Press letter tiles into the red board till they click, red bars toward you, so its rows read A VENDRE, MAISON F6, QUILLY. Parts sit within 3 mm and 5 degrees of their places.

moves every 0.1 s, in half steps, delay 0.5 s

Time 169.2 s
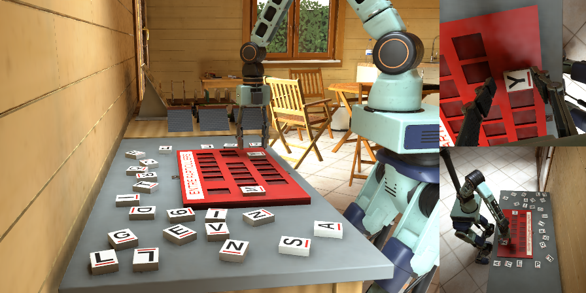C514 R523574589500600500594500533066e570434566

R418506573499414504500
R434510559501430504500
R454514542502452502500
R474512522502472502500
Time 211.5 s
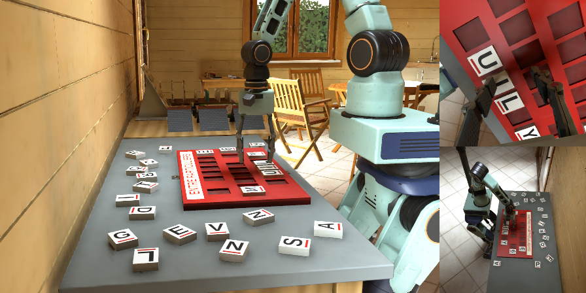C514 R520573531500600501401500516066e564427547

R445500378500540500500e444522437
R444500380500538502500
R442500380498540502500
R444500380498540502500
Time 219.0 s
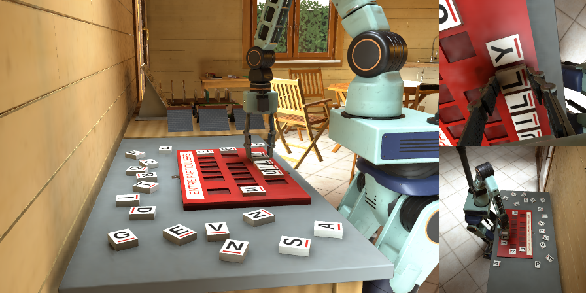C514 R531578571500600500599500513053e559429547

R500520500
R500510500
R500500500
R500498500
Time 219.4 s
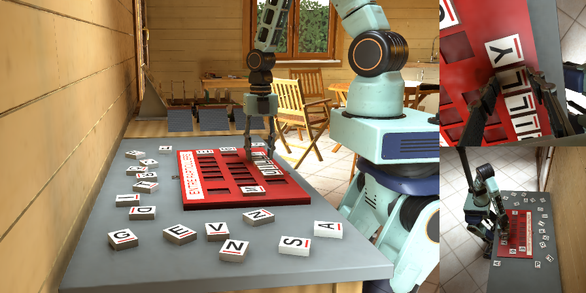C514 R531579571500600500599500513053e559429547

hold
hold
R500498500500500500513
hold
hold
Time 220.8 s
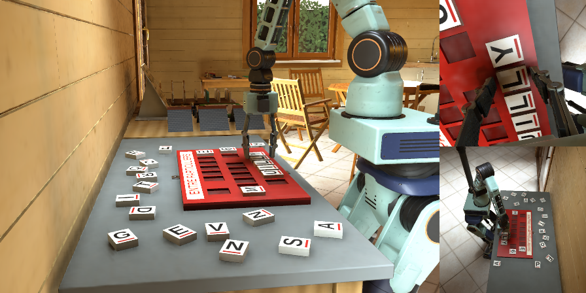C514 R531576571499600500599500513066e562427544

hold
hold
hold
B500497500
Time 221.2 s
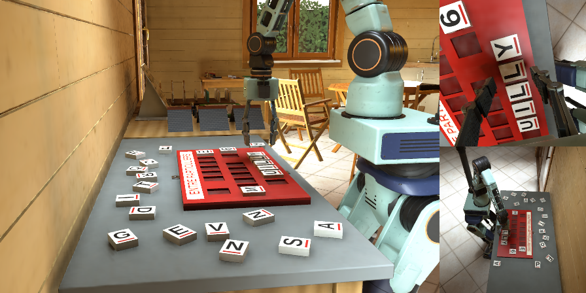C514 R531566571499600500599501513066e567422538

B500493500
B499488500
B498483500
B498479500
B498475500
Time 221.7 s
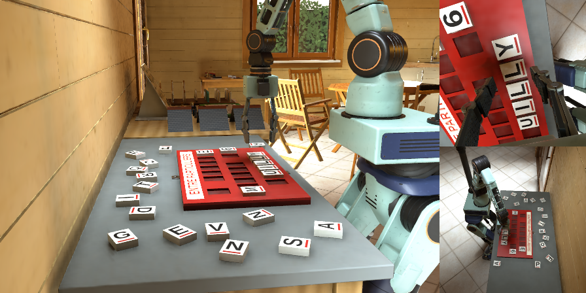C514 R530566571500600500599500513066e567422539

R500500500 B498472500
B498469500
B498466500
B497464500
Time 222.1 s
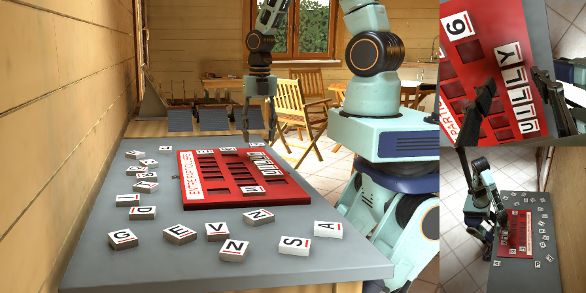C514 R530566577500600500599500513066e567422546

B497464500
B497464500
B497463500
B497465500
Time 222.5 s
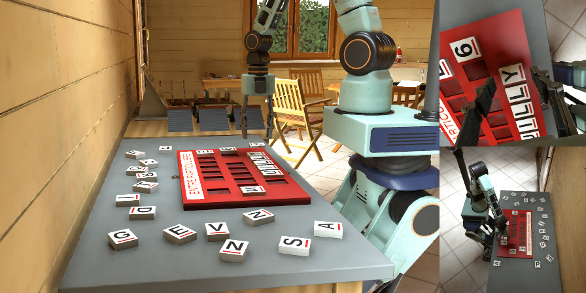C514 R529566592500600500599500513066e566422559

B498467500
B498469500
B498471500
B498475500
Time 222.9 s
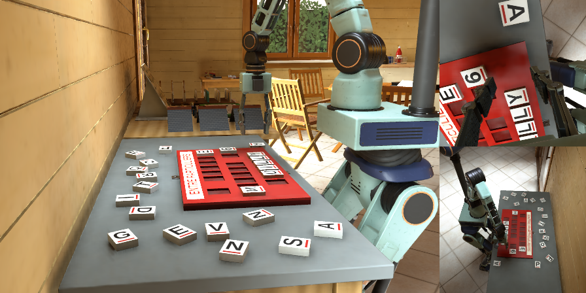C514 R529566606500600500599500513066e566422575

B498479500
B499483500
B499488500
B499493500
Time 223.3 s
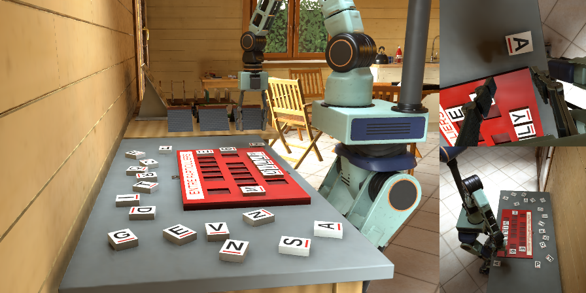C514 R528566621500600500599500513066e565422589

hold
hold
R500502500
R506508501500502500500
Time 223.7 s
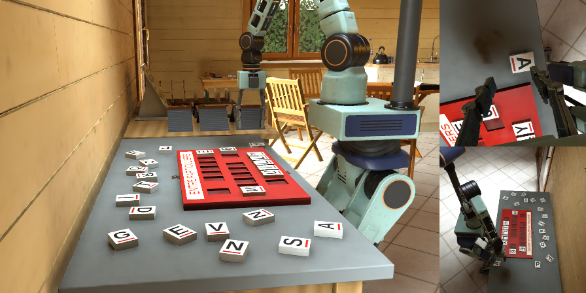C514 R528566630500600500599500513066e565422597

R512518500500504500500
R518534499500508500500
R525544498500510500500
R523538498500508500500
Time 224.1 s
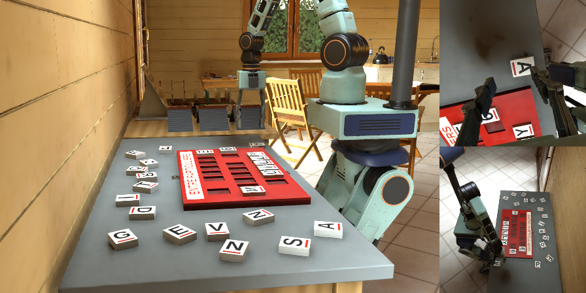C514 R528566630500600500599500513066e565422598

R514524499
R508512499500502500500
hold
hold
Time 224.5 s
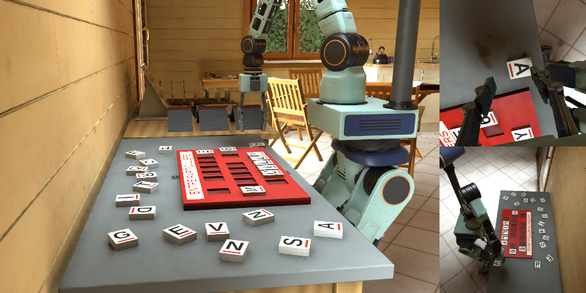C514 R531571630500600500600500509066e562425602

hold
R500512502
R500526502
R500530502
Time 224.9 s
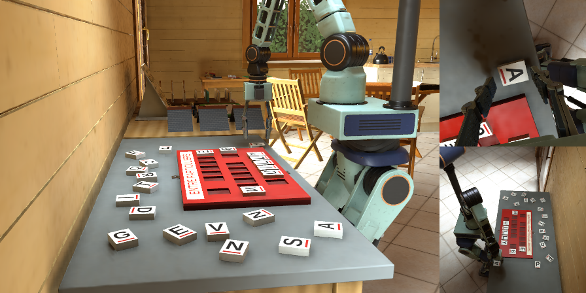C514 R534576630499600500600501506066e561426604

R500522500500500500478
R500512500
R498506500
R500502500
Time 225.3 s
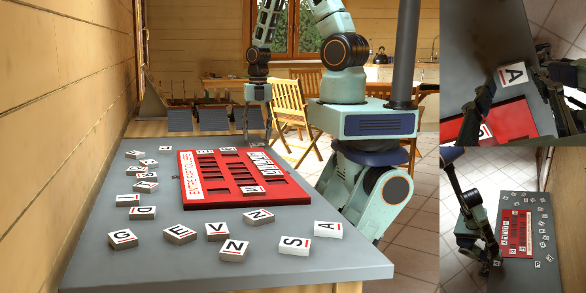C514 R534579630500600500600500506066e559428606

hold
hold
hold
hold
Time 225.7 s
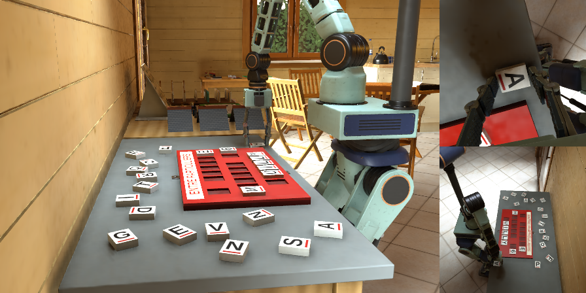C514 R534582630500600500600500506053e557430608

R500480500
R498460498500498500500
R497454483500488500500
R491460462500474500500
R482472430500452500500
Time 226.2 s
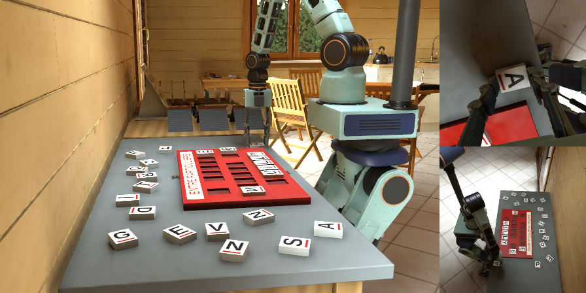C514 R534582630500600500600500506053e557430608

R473484402500430500500
R470492385500418500500
R467496376500412500500
R468498374498410500500
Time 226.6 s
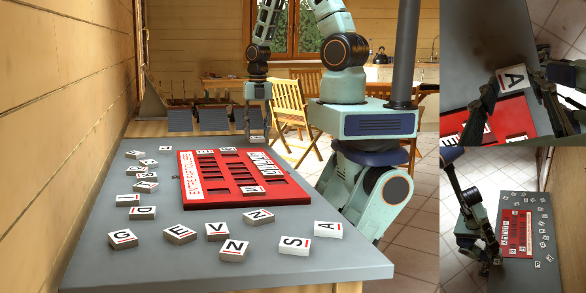C514 R533573626499600500599501515053e562424600

R468500374498410500500
R468500374498410500500
R467502376498412500500e471508479
R465502376498412500500
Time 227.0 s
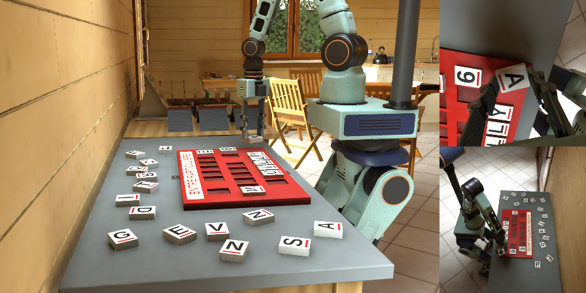C514 R526571602500600501573500568053e562421589

R465502376496412499500
R466500372496410499500
R466500372498410500500
R466502374498412500500
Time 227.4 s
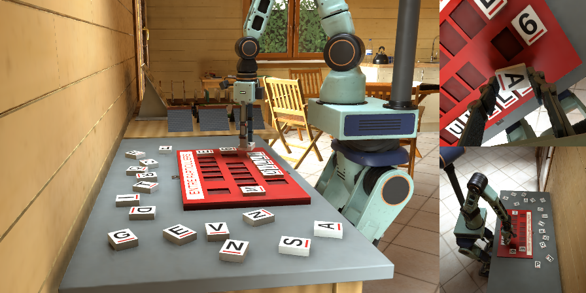C514 R519570574500600502513499599053e557421581

R466502374498410500500
R465500376498412500500
R465500376498414500500
R469502381498418500500
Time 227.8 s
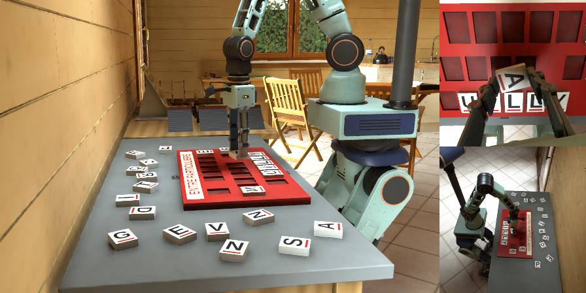C514 R511570546500600501448499585053e547425575

R471504391498422502500e445554468
R478504419498442502500
R486506451498466502500
R494512479498484502500
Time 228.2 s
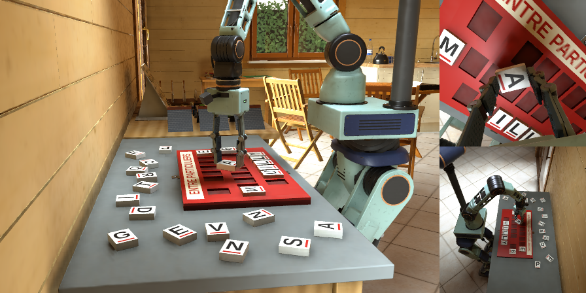C514 R503571515501600501403500525053e534435567

R499520494
R500514500
R500504502500500500500
hold
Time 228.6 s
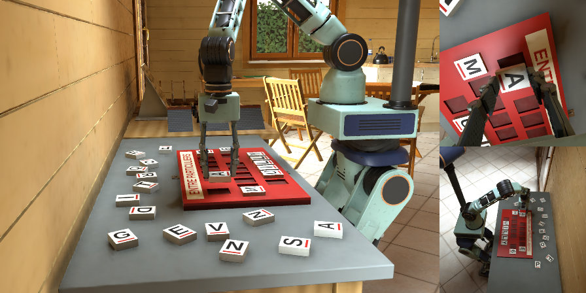C514 R498572500500600500401500487053e524444561

R500500500
R500502500
R502510498
R503520496500502500500
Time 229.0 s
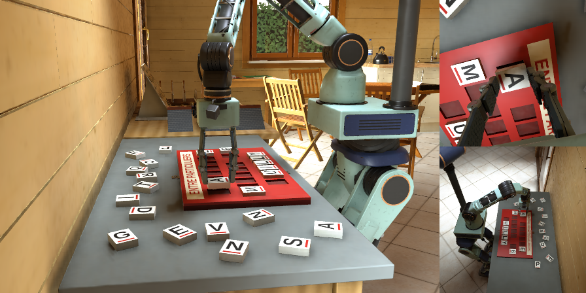C514 R498574499500600500401500487053e523446560

R501522496
R500518498
R500516502
R500516500
R500520500
